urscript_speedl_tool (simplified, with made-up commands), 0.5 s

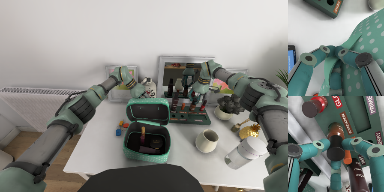R 345 520 550, 0 100 0, -87 0 -50, 23, tips 0 -19 145, 16 10 146, -18 10 146. L 33 481 480, 62 76 -17, 60 -61 -51, 0, tips 0 5 148, 5 -4 148, -9 -7 149. Base. Camera 1390, 0 66 75, 100 0 0

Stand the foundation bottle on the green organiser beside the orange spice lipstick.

right: speedl(in_tool([-0.001, 0.000, 0.001, 0.01, 0.00, 0.00]), a=5)
right: rq_move(240)
right: set_thumb([0.000, 0.000, 0.002])
right: set_index([0.001, -0.001, 0.002])
right: set_middle([0.002, 0.001, 0.000])
left: speedl(in_tool([-0.001, 0.001, 0.000, 0.00, 0.00, 0.00]), a=5)
left: rq_move(176)
left: set_thumb([0.000, 0.000, 0.000])
left: set_index([0.000, 0.000, 0.000])
left: set_middle([0.000, 0.000, 0.000])
set_base([0.000, 0.000, 0.000])
